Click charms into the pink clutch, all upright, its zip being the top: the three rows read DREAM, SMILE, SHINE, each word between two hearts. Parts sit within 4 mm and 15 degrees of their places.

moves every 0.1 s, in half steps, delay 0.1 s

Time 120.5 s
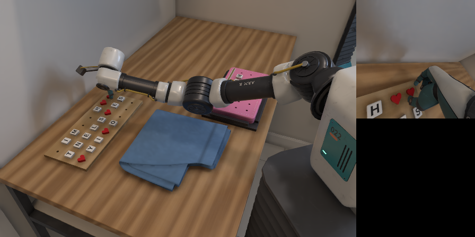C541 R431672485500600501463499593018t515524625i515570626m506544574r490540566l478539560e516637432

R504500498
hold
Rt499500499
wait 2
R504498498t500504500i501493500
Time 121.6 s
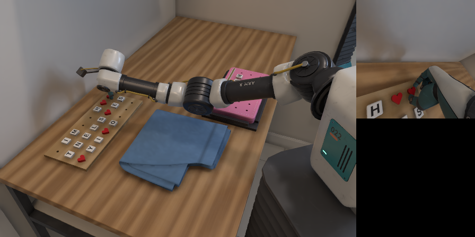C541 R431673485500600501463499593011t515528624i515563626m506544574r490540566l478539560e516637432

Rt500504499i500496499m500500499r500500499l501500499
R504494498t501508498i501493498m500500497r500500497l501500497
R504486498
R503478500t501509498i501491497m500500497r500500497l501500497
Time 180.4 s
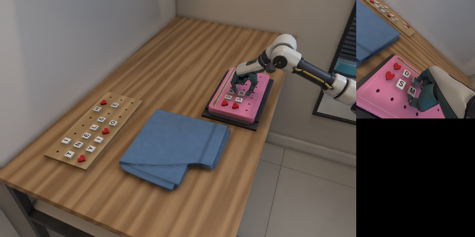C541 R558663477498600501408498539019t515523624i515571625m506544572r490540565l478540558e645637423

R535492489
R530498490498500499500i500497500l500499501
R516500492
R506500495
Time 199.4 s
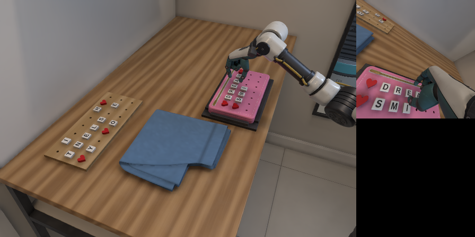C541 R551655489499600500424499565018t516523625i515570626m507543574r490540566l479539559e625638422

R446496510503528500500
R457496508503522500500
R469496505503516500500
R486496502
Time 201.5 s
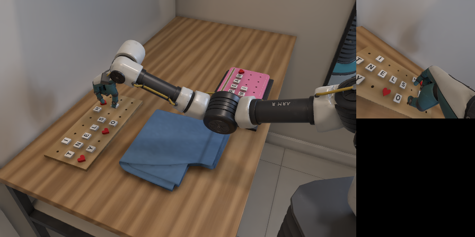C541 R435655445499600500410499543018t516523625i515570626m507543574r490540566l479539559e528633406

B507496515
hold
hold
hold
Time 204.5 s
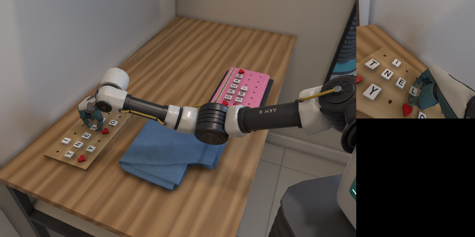C541 R426673437499600500407499538012t515527625i515564626m507543574r490540566l479539559e524640403

Rt500503499i500496499
Rt501507498i501492498m500500499r500500499
R503496500t501511497i502488497m500500497r500500497l501500497
R503488500
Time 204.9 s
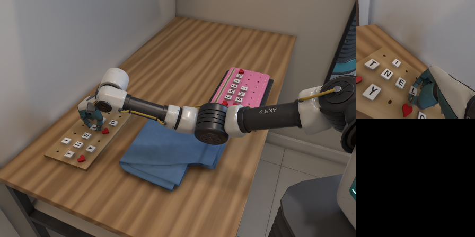C541 R426673437499600500407499538010t515528625i515563626m507543574r490540565l479539559e524640403

R504478498m500500497r500500497
R504464498m500500497r500500497l501500497
R506452499m500500497
R513444509500494500500m500500497r500500497
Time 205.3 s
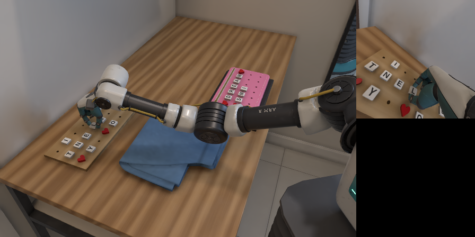C541 R426669437499600500407499538010t515528625i516563626m507544570r490540561l479539555e524639403

R523440519500488500500m500500497r500501497l500500498
R537446534500480500500
R550454544500474500500m500500497r500501497l500501498
R559464555500468500500
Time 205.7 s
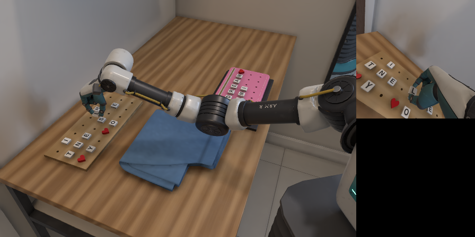C541 R430659442499600500404499529010t515528625i516563626m507544566r490541558l479539553e525637409

R563474559500466500500
R561484555500466500500m500501498r500501499l500501499
R556490549500470500500
R544494538499476502500
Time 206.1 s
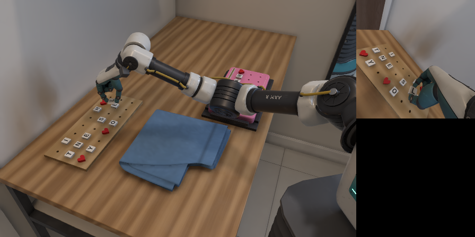C541 R442655453499600501400499507010t515528625i516563626m507544564r490541557l479541551e536634426

R533496529499482502500r499501499l500501500
R519496514
hold
hold
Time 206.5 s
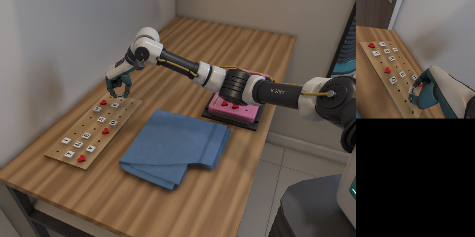C541 R447655458498600500400498496010t515528625i516563626m507545563r490542556l478542551e544630434

hold
R503496500
hold
hold
B497501496
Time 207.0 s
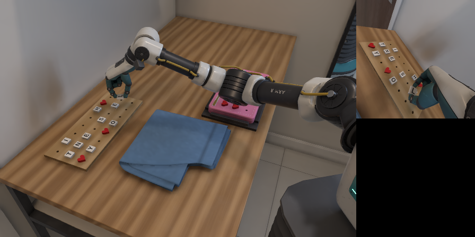C541 R447655458498600500400498497010t515528625i516563626m507545563r490542556l478542551e544630434

B489505485
R507494498500500500500 B477510470
B465515455
B455519443
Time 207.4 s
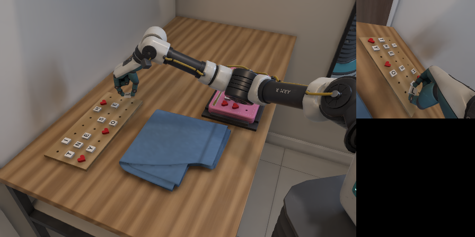C541 R461656466499600500400499503010t515528625i516563626m507545563r490542556l478542551e563630438

B449522434
B447524429
B448524430
B450523433
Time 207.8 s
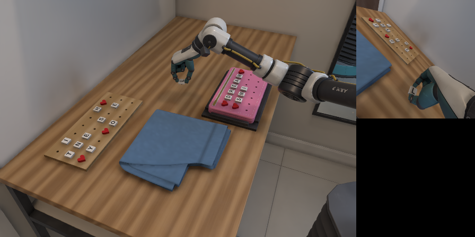C541 R516655487499600500403499522010t515528625i516563626m507545563r490542556l478542551e609630438

B456520442
B465516453
B476511468
B488505484
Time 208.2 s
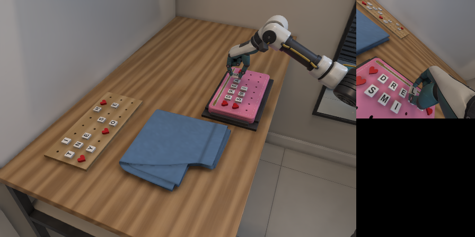C541 R561654494498600501407498538010t515528625i516563626m507545563r490542556l478542551e640630432

hold
hold
hold
hold
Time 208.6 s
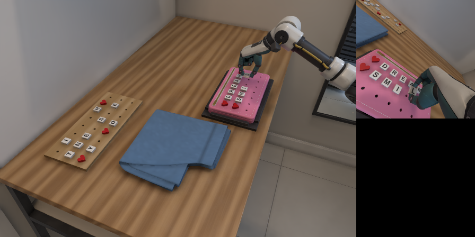C541 R564655495499600500408499539010t515528625i516563626m507545563r490542556l478542551e641630432

hold
hold
hold
hold
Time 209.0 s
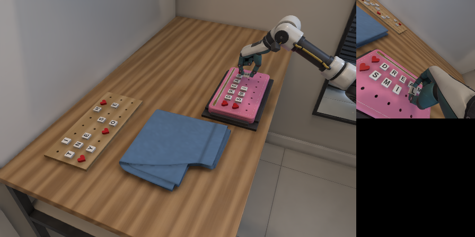C541 R565655495499600501408499539010t515528625i516563626m507545563r490542556l478542551e642630432

R506520499500502500500
R512542501502506501500
R512542501
R507522500
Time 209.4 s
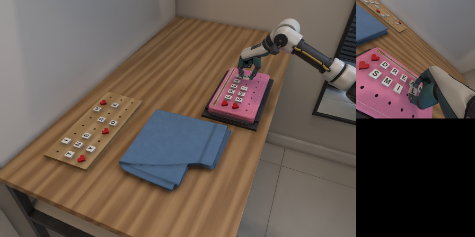C541 R565659495499600501409499541010t515528625i516563626m507545563r490542556l478542551e644632432

R502504497
R501500496
hold
R502496497
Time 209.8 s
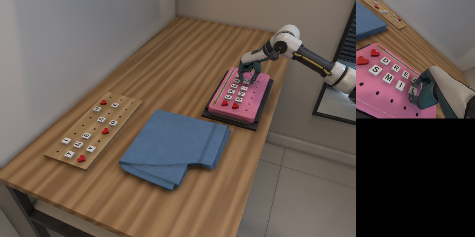C541 R566663495499600501409498542010t515528625i516563626m507545563r490542556l478542551e645633432

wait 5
R502494497
hold
hold
hold
R502498497
R502500497
R502504497
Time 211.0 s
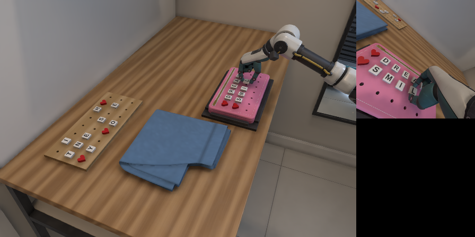C541 R566663495498600501409498542010t515528625i516563626m507545563r490542556l478542551e645633432

R502506497
R502506497
R502504497
hold
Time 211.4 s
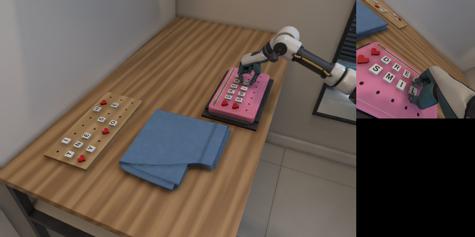C541 R566664495498600501409498542010t515528625i516563626m507545563r490542556l478542551e646633431

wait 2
Rt501508498i501492498
Rt500503499i500497499
Rt500499500i500501500
Rt500497500i500503500
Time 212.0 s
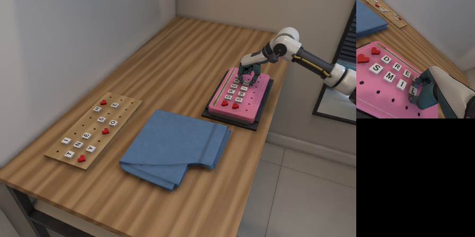C541 R566665495498600501409498542012t515527625i515563626m507545563r490542556l478542551e646633431

Rt500495500i500505500
Rt500494500i500508500m500498503r500500503l501498502
Rt500498500i500505500m500498507r500499504l501497503
Ri499505500m500498508r500498507l500499504
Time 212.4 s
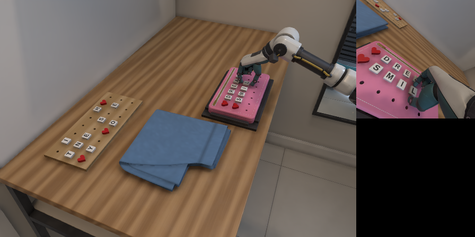C541 R566665495499600501409498542018t515522625i516567626m507543565r490542557l479541552e646633431

R500496497500500500500m499500506r500500504l500499503
Ri499505500r500500504
R500494497m500500502r500500502l500500502
R501484498i499506500m500501502r500500502l501500502
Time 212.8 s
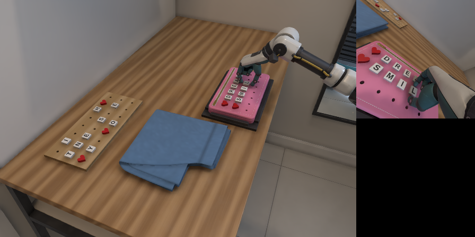C541 R566665495499600501409499542017t515523625i515567625m506543572r490541563l478539556e645633431

R502472497r500500502
R516468495500500500500i499507501l501500502
R530478490498500499500i500500501m500500501r500499501
R537492490i500497500r500499501l500500502
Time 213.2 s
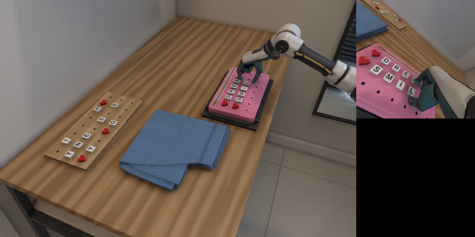C541 R568661495499600501409499542020t515523625i515574626m506543574r490541566l479539559e650631433

R531500488
R519502491
hold
hold
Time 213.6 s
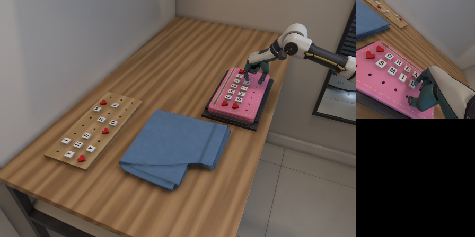C541 R572662494499600500409499542019t515523625i515571625m506543574r490540566l479539560e657627435

R501496496
hold
R502504497
R502518497
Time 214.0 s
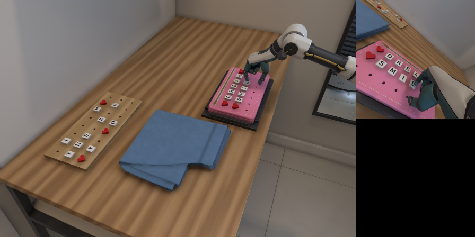C541 R572662494499600500409499542019t515523625i515571625m506543574r490540566l479539560e657627435

R502528497
R505534496
R505536496
R505536496
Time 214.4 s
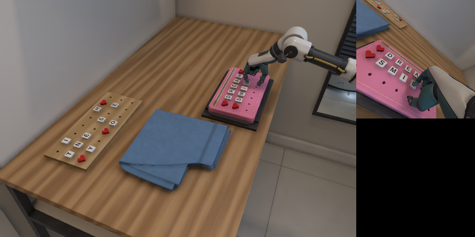C541 R572664494497600502409496541018t515523625i515569624m506543574r490540566l479539560e657628434

hold
Ri500502502
hold
R506528495
R506500495
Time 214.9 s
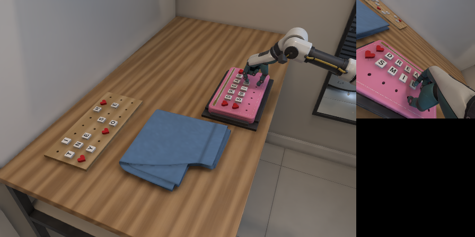C541 R571664494496600502409495541017t515523625i515568624m506543574r490540566l479539560e657628434

R504472495i500504502
R485456497496506495500
R464448496500512497500i501500500
R440462491501520498500i500498499
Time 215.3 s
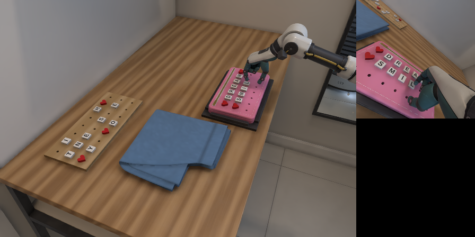C541 R570659494498600500410499544020t515523625i515572627m506543574r490540566l479539560e652629434

R422474492501526498500
R412486492500528500500
R410492494500528500500
R426496493501524498500
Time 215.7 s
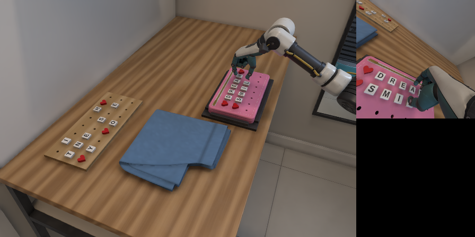C541 R557655493499600500417499556019t515523625i515570626m506543574r490540566l479539560e632634428

R448496494503518500500
R474496495503510500500
hold
hold
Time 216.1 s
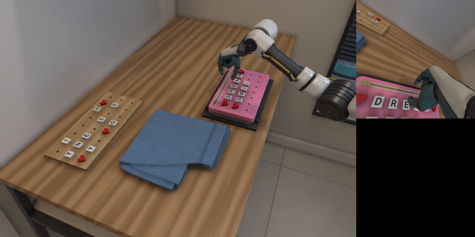C541 R545655493499600500425499566019t515523625i515570626m506543574r490540566l479539560e616632421

hold
hold
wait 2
B504498504
R501496498 B511496510
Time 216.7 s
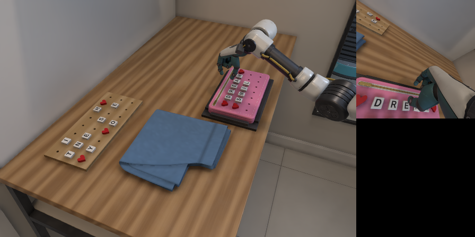C541 R545655493499600500425499566019t515523625i515570626m506543574r490540566l479539560e615632421

B520493518
B527491524
B534488530
B539487535
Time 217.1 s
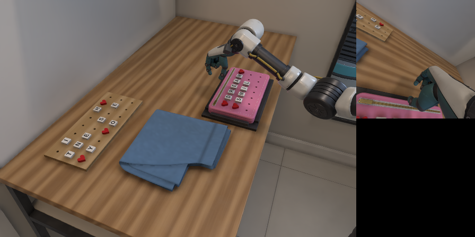C541 R526655491499600500421499562019t515523625i515570626m506543574r490540566l479539560e597632424

B543485540
B544485541
B546485542
B545485541
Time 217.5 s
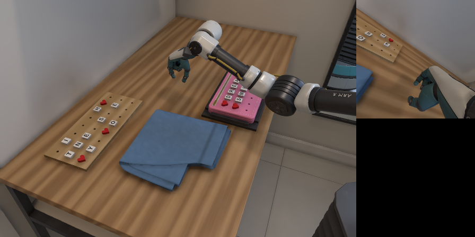C541 R489655485499600500415499552019t515523625i515570626m506543574r490540566l479539560e566632426

B543486539
B539487536
B534488531
B528490526
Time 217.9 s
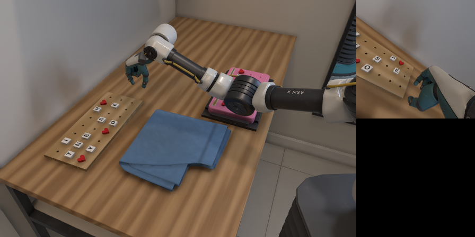C541 R457655476499600500410499543019t515523625i515570626m506543574r490540566l479539560e545632426

B520493519
B513496512
hold
R507494498
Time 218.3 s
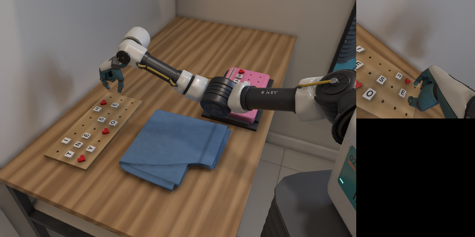C541 R439655469500600500407499538019t515523625i515570626m506543574r490540566l479539560e530632424

hold
hold
hold
hold
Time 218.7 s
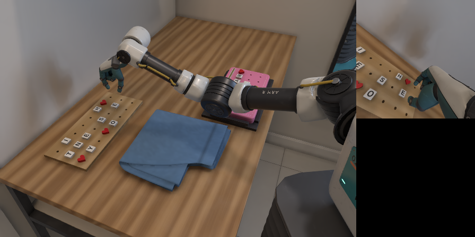C541 R440655469499600500407499538019t515523625i515570626m506543574r490540566l479539560e530632424

hold
hold
hold
hold
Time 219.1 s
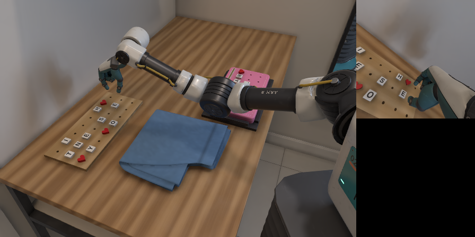C541 R439655468499600500407499538019t515523625i515570626m506543574r490540566l479539560e530632424

hold
R501516498
R500534497
R500548497
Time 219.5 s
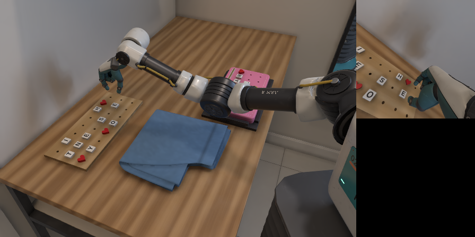C541 R439658469499600500407499538019t515523625i515570626m506543574r490540566l479539560e530633424

R498548499
R500548497
R501546498
R501536498
